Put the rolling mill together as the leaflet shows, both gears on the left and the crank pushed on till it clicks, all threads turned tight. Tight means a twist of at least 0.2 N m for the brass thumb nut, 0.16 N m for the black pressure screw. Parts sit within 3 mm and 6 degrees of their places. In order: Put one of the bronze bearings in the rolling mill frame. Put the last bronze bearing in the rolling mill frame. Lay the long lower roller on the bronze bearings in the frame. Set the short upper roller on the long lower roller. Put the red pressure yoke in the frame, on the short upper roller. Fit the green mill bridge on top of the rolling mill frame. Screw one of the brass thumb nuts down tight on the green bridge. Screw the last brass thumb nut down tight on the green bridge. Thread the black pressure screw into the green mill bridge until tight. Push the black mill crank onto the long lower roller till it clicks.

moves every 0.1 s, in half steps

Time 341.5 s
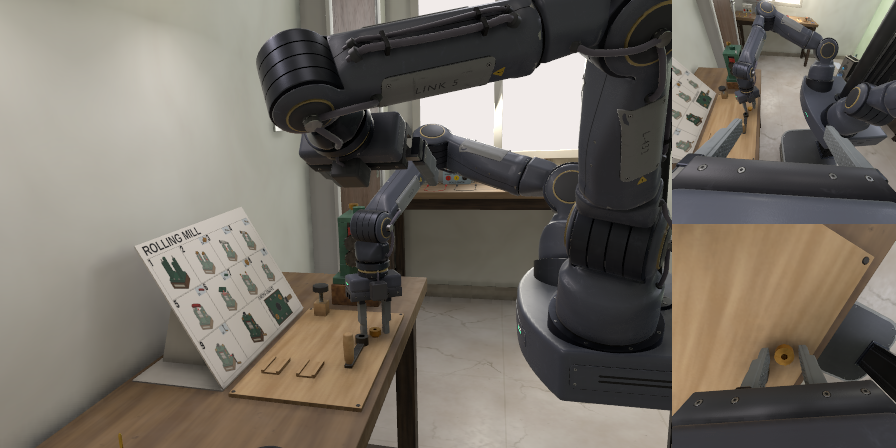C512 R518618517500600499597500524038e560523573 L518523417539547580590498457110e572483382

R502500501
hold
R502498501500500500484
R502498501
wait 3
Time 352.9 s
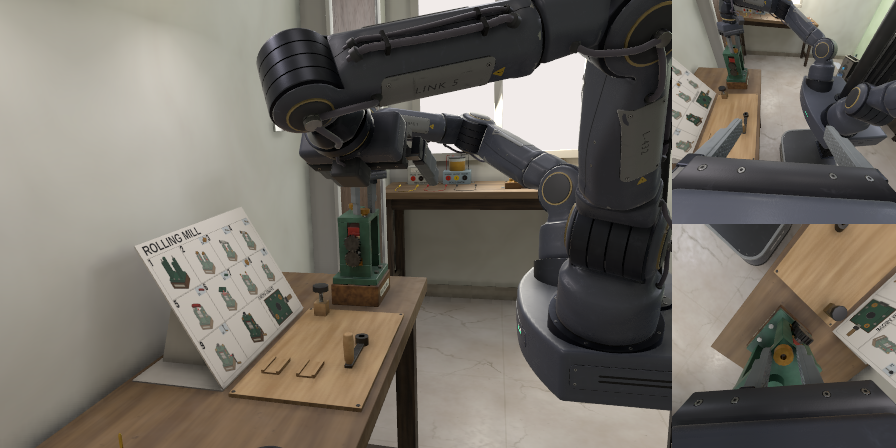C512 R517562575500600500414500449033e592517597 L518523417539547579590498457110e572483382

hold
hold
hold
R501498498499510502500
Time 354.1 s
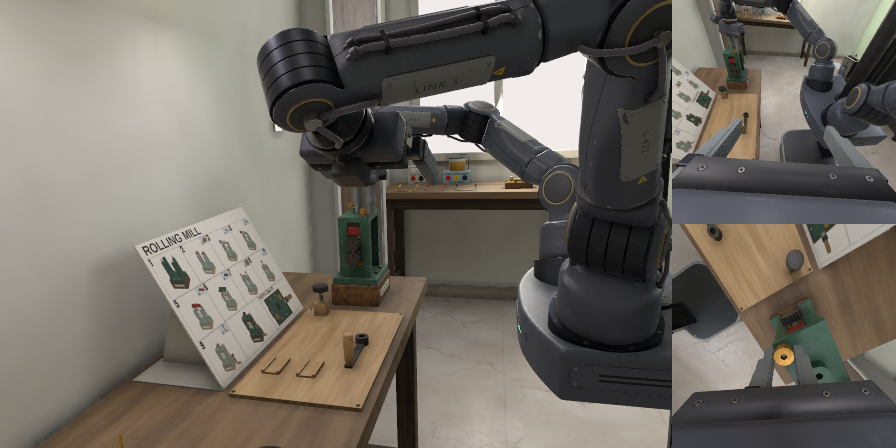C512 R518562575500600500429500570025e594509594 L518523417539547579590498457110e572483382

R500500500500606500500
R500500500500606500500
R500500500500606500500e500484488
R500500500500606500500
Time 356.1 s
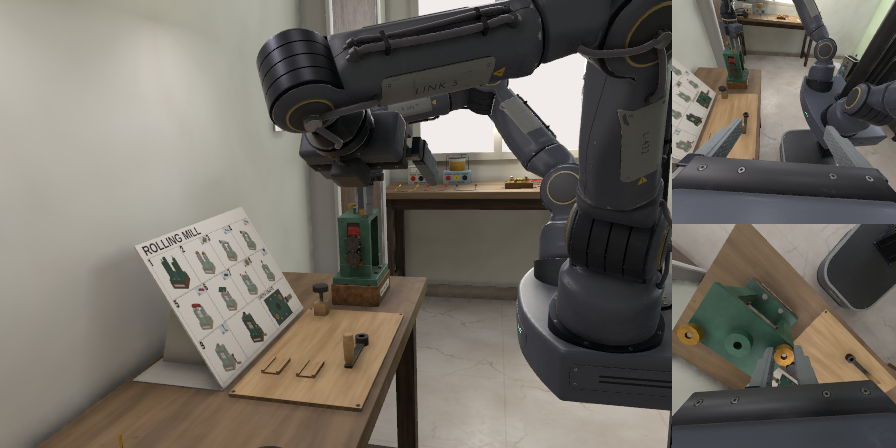C512 R517563575500600499551500414025e595491581 L518523417539547580590498457110e572483382

R500500500500500500508
hold
R503500499
hold
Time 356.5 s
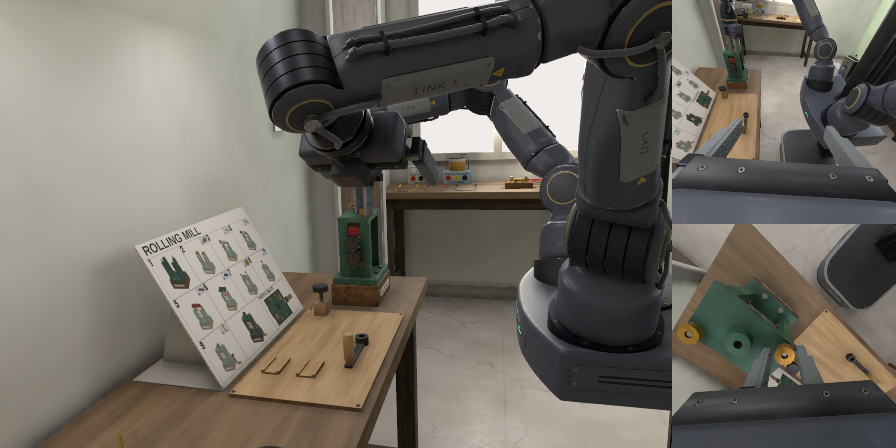C512 R517563575500600499550500414033e595491581 L518523417539547579590498457110e572483382

R504498500500472500500
R502498501500430500500
R502498501500402500500
R502500501500396500500
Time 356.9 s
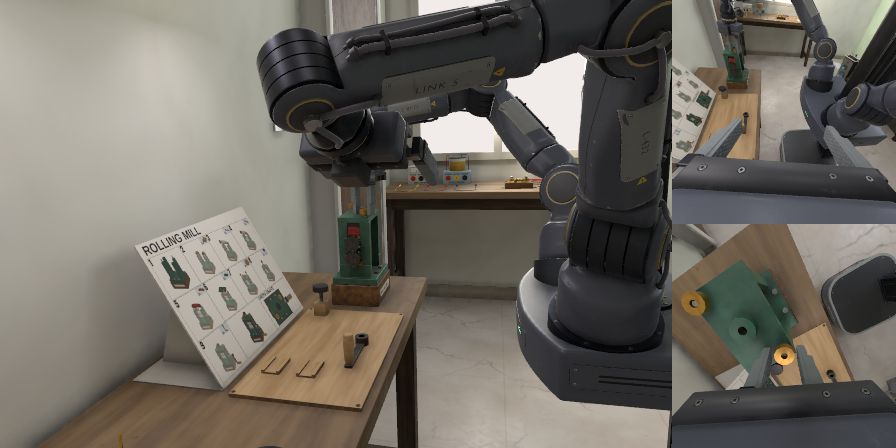C512 R517563575500600499582499443033e595493582 L518523417539547580590498457110e572483382

R503500499500394500500e499524521
R504498500500394500500
R503498502500394500500
R502498501499394502500
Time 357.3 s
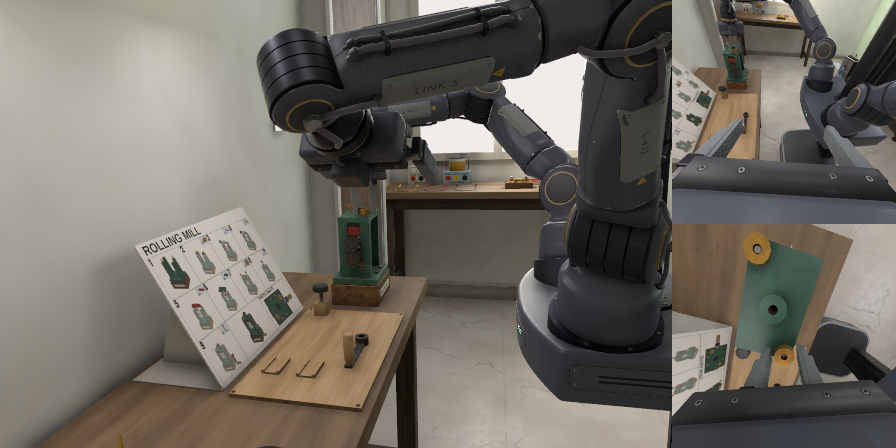C512 R518563575501600500598499517033e595497586 L518523417539547580590498457110e572483382

R501500498499394502500
R503500499500396500500
R502498501502394501500e496524519
R502500501502396501500
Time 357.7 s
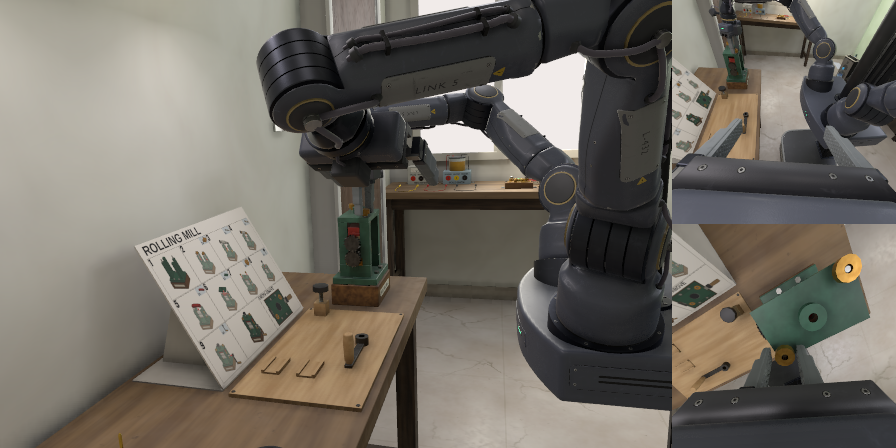C512 R517563575500600500557500582033e594501589 L518523417539547580590498457110e572483382

R502500501500396500500
R503500499500396500500
R503498499500394500500
R503498499500394500500
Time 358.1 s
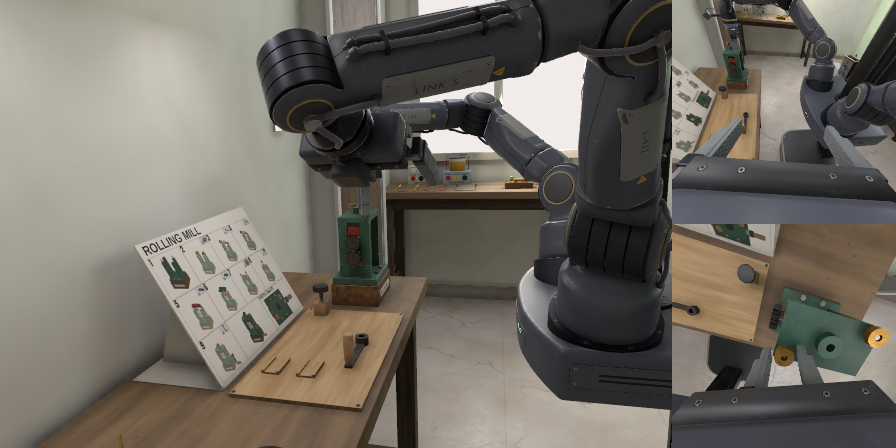C512 R517563575500600501482500598033e594505592 L518523417539547580590498457110e572483382

R502498501500396500500e496528514
R502500501499394502500
R502500501500394500500
R503498499500394500500
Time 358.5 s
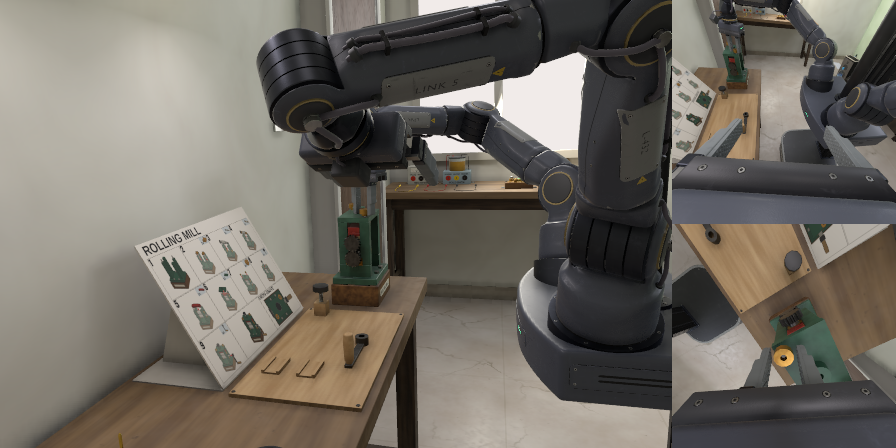C512 R517563575500600500418500557033e593510595 L518523417539547579590498457110e572483382

R503498499500394500500
R502500501500394500500
R500500500500396500500e493524508
R503500499500394500500
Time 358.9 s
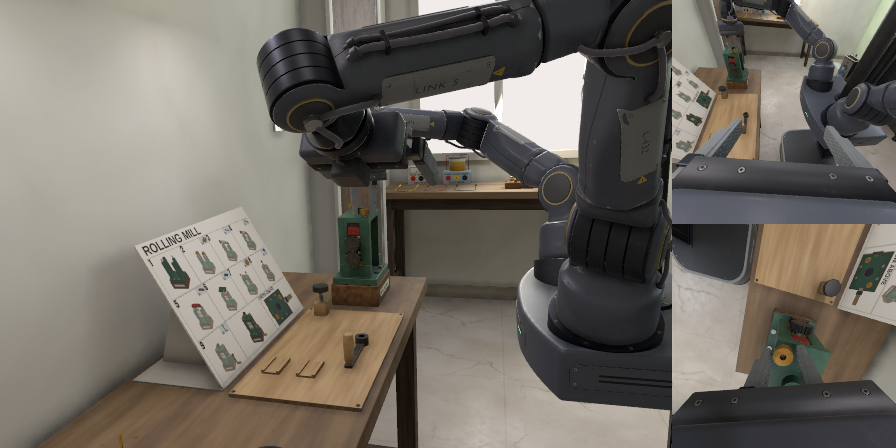C512 R517563575500600500401500483033e592514596 L518523417539547579590498457110e572483382

R503498499500420500500
R503498499500464500500
hold
R502498501500500500489
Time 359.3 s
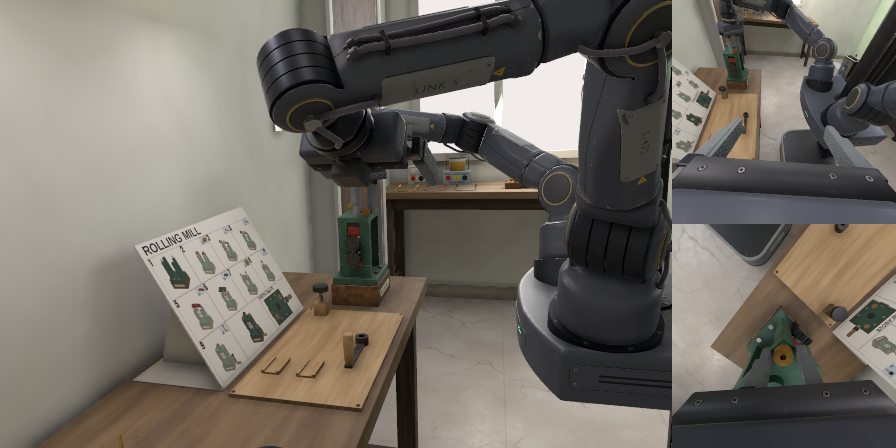C512 R517563575500600500414499449033e592516597 L518523417539547579590498457110e572483382

hold
hold
hold
R501500498
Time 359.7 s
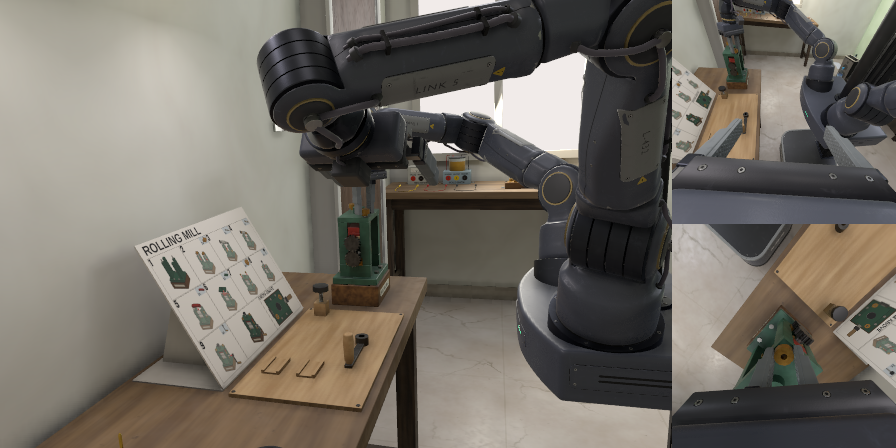C512 R518563575500600500414500449025e592516597 L518523417539547579590498457110e572483382

R501500498499528502500
R501500498499570502495e501494498
R501500498500598500500
R501500498500606500500
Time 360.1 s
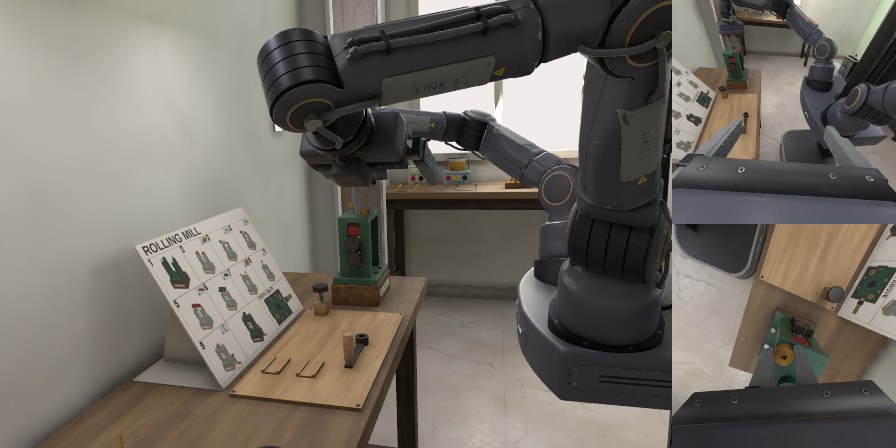C512 R518563575500600500400500491025e592514596 L518523417539547579590498457110e572483382

R501500498500606500500
R501500498500608500500
R501500498500606500500e501484491
R501500498500606500500
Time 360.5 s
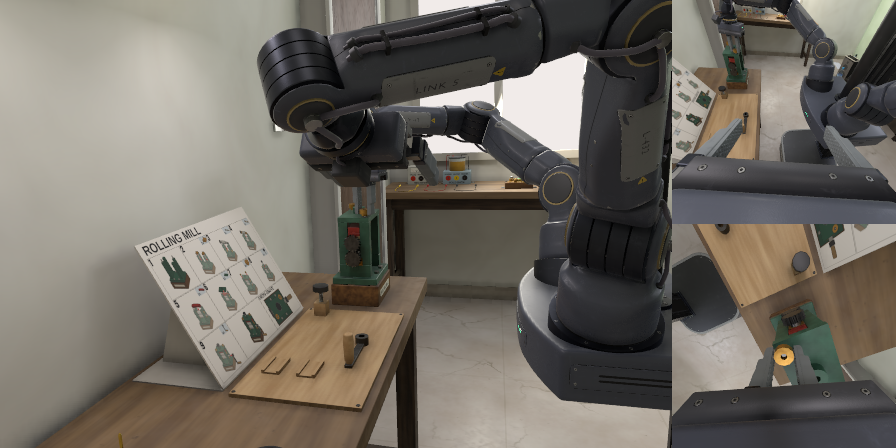C512 R518563575500600500423500564025e593510594 L518523417539547579590498457110e572483382

R500500500500608500500
R500500500500606500500
R500500500500606500500e501484491
R500500500500606500500
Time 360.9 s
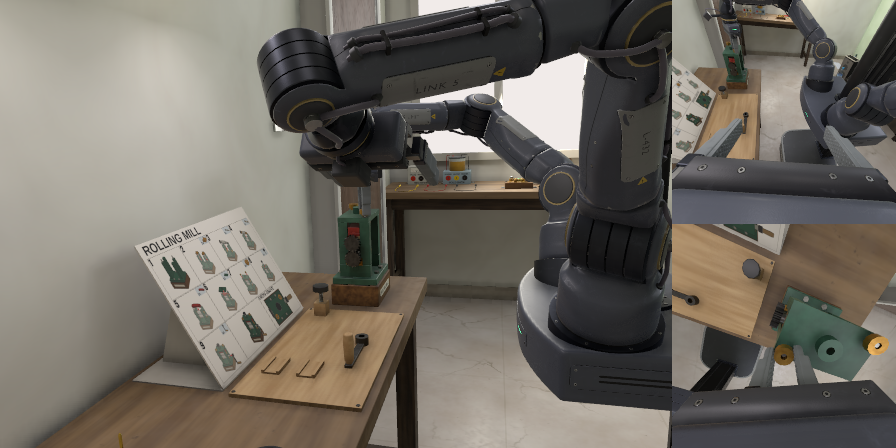C512 R518563575501600500492500600025e594505592 L518523417539547579590498457110e572483382

R500500500500604500500
R500500500502606501500
R500500500502606501500
R500500500500606500500
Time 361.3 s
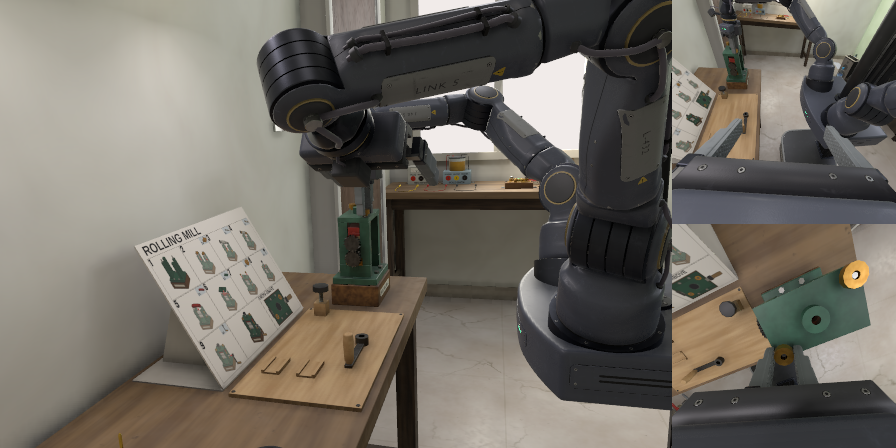C512 R518563575501600500565500576025e594500589 L518523417539547579590498457110e572483382

R500500500500606500500e500486488
R500500500500606500500
R500500500500608500500
R500500500500608500500
